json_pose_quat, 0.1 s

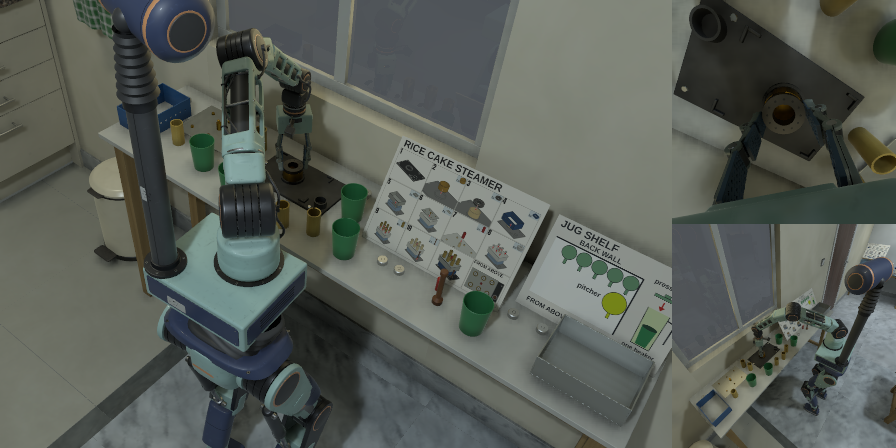R 549 258 66, 0 0 -100, -68 74 0, 59. Base. Camera -731 -645 1308, 63 36 -69, 55 -83 6
{"arm": {"position": [0.549, 0.258, 0.066], "rotation": [0.001, 0.364, -0.932, 0.000], "gripper": 0.059}, "base": [0.000, 0.000, 0.000]}

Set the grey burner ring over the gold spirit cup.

{"arm": {"position": [0.549, 0.258, 0.063], "rotation": [0.003, 0.364, -0.932, 0.007], "gripper": 0.049}}
